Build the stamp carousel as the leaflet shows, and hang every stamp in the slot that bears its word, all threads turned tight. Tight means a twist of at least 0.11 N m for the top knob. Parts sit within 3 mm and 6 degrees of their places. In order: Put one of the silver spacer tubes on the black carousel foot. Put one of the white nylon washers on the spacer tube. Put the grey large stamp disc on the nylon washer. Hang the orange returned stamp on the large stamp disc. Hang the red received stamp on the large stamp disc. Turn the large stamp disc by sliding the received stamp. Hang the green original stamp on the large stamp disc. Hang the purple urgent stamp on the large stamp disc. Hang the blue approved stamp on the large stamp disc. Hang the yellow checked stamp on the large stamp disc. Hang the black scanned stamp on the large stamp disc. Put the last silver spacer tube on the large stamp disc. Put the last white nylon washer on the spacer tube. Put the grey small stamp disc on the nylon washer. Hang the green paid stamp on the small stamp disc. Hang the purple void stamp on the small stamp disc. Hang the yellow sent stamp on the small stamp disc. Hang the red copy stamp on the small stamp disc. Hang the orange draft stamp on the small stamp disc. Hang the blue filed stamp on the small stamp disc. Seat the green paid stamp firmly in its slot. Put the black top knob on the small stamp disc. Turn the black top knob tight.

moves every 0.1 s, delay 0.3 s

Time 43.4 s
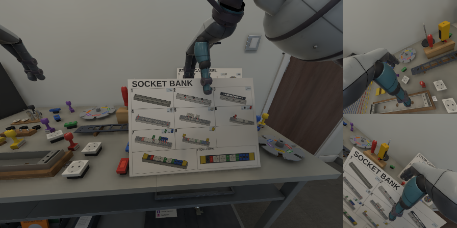C526 R522515349500600501473499596119t521487652i530630654m506630654e633511314 L396510331500600499527499404119t521514652i530370654m506370654e346515226 E485526

hold
R500498500 L500498500
R500495499e497501503 L500494499e501502505
R500490499e496500504 L500489499e501501507
R500485499e496495503 L501486499e503497507
R500481499e496491503 L501482499e503493508
R501478499501500500500e495488501 L500478499e504491506
R500476500e496485500 L500475500501500500500e505486506
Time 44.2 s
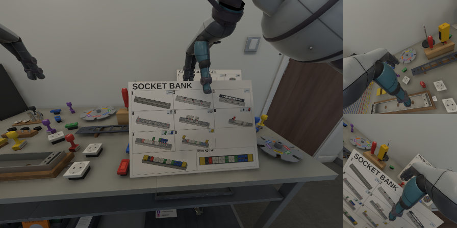C526 R522515350500600501473499596119t521487652i530630654m506630654e632514316 L396510332500600499527499404119t521514652i530370654m506370654e346519230 E485526

R500480499e496486500 L500480500e504488504
R500483500e497486499 L500483500e504487502
R500481501e498483498 L500481500e504483501
R500478500e498480497 L500477500e505481502
R500478499e498480497 L500478500e505481502
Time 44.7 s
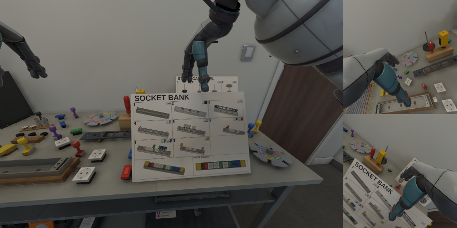C526 R521515353499600502473498596119t521487652i530630654m506630654e628519320 L395510335500600500527500404119t521514652i530370654m506370654e347524236 E485526

R500477500e498480498 L500478500e504482502
R500481501e498483498 L500481500e504484502
R500481500e499483498 L500481500e504484502
R500479500e499480497 L500479501e504482502
R500480500e498481498 L500480500e504483502
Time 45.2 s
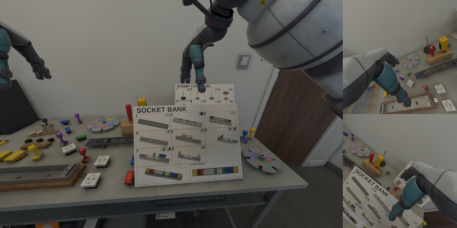C526 R520517357500600501473498596119t521487652i530630654m506630654e626522323 L394511339500600500527500404119t521514652i530370654m506370654e348528241 E485526

R500480500e498482498 L500480500e504483502
R499479500e498480498 L500479500e504482502
R499479501e498480498 L500478500e504481502
R500478500e498480498 L500479500e504482502
R500477500e498480499 L500477501e504481503
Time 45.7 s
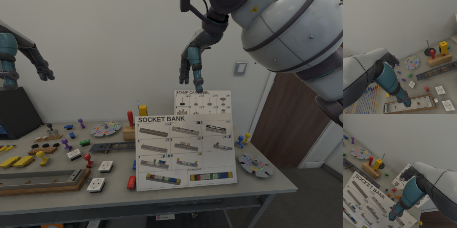C526 R519518360500600501473499596119t521487652i530630654m506630654e624524325 L393513343500600500527500404119t521514652i530370654m506370654e349531245 E485526

R500478501e498480498 L500478501e505481503
R500478501e499480498 L500478500e504482503
R500480500e499482499 L500480500e504484503
R500479500e498482499 L500479500e504483503
R500478500e498480499 L500478500e504482503
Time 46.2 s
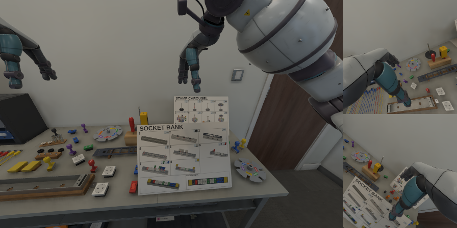C526 R518518364500600501473498596119t521487652i530630654m506630654e622525327 L392513346500600500527500404119t521514652i530370654m506370654e351534250 E485526

R500477500e498480499 L500477500e505482505
R500479500e498481499 L500479501e505485505
R500482501e499483498 L500483501e505485503
R500487501e501484497 L500487501e503487501
R500491501e500489498 L500491501499500500500e504494504
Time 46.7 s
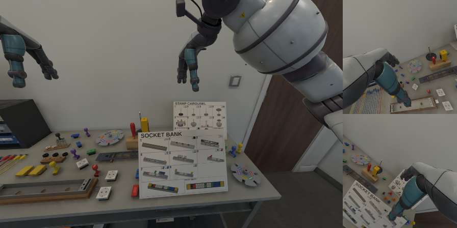C526 R517518366500600501473498596119t521487652i530630654m506630654e621527329 L391513349500600500527500404119t521514652i530370654m506370654e352537255 E485526

R500496500499500500500 Le505500507
R500499501 L500500501
hold
hold
hold
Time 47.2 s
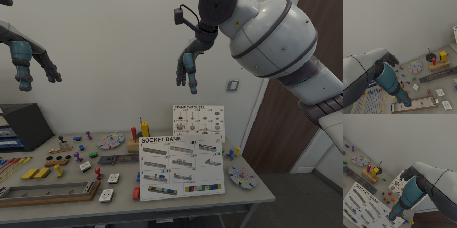C526 R517521369500600501473499596119t521487652i530630654m506630654e620529330 L390516351501600499527499404119t521514652i530370654m506370654e353541258 E485526

R500499499
E505505
E523524
E546548
E560563
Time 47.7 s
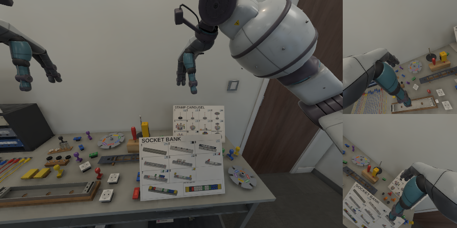C526 R517521369500600501473499596119t521487652i530630654m506630654e621529330 L391516351500600499527499404119t521514652i530370654m506370654e353541259 E485527

E552555
hold
hold
hold
hold
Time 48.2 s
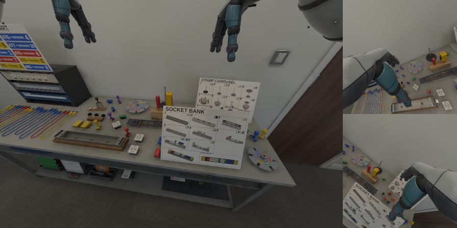C541 R550516364500600501497499600119t521487652i530630654m506630654e641524301 L424511377500600499503499400119t521514652i530370654m506370654e365536296 E499541

hold
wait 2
R500496500 L500496500e504501503
R500488499e497495503 L499488499e509500507
R500479498501500500500e495489503 L500479498501500500500e512494508
R500474498e496482500 L500473498e513488508
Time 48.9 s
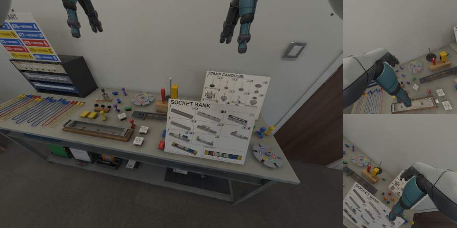C542 R552516363500600501499499600119t521487652i530630654m506630654e642524299 L426511379500600499501499400119t521514652i530370654m506370654e367537299 E500542

R500472498e497477498 L500471498e513483507
R500480499e498481498 L500479498e510486503
R500480501e498480496 L501480500e509485501
R500482502e499478494 L500483502e507484498
R500491502e501483493 L500492503e504487495
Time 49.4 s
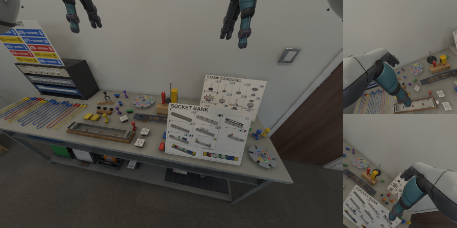C542 R552513366500600502499498600119t521487652i530630654m506630654e640525303 L426508381501600500501500400119t521514652i530370654m506370654e373541307 E500542

R500501502499500500500 L500502503499500501500e502496497
R500504501 L500505502
hold
R500497501
hold
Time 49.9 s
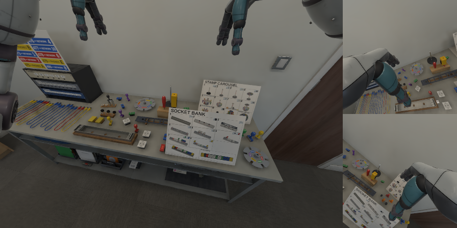C542 R552520371500600500499500600119t521487652i530630654m506630654e640529305 L426515387500600499501499400119t521514652i530370654m506370654e375547310 E500542

B501500500
B506496499
B516491498
B527485496
B537479495
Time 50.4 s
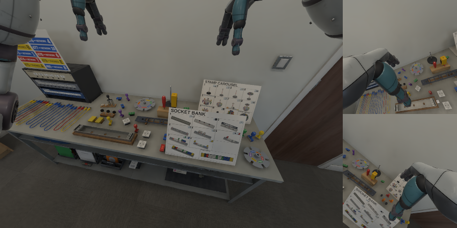C542 R552519371500600501499499600119t521487652i530630654m506630654e641529306 L426514387500600500501500400119t521514652i530370654m506370654e375546311 E500542

B544475493
B550472493
B554470492
B555468492
B554469492
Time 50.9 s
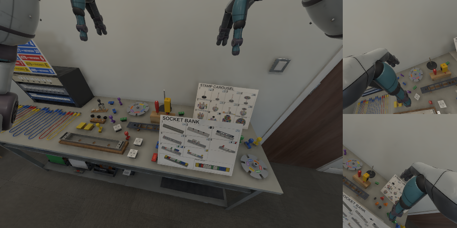C542 R552519371500600501499499600119t521487652i530630654m506630654e640528305 L426514387500600499501499400119t521514652i530370654m506370654e375546310 E500542

B552471493
B548473493
B541477494
R498498497 B532482496
B522488497
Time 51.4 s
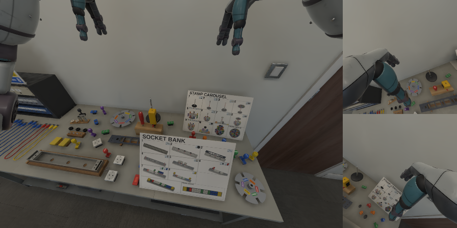C542 R552519371500600500499500600119t521487652i530630654m506630654e640528304 L426514387500600499501499400119t521514652i530370654m506370654e374546309 E500542

B511494498
hold
hold
hold
hold
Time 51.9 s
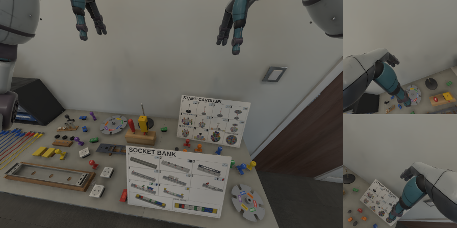C542 R552519371500600500499500600119t521487652i530630654m506630654e640528304 L426514387499600499501499400119t521514652i530370654m506370654e374546309 E500542

hold
hold
hold
hold
hold
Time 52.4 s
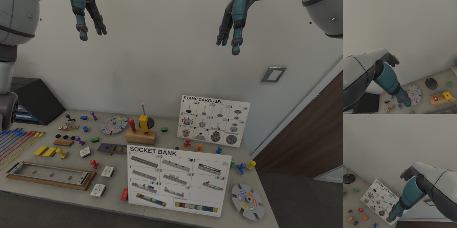C542 R552519371500600500499499600119t521487652i530630654m506630654e640528304 L426514387500600499501499400119t521514652i530370654m506370654e375546309 E500542

hold
hold
Li501500500
Li502500500m502500500
Li503500500m503500500
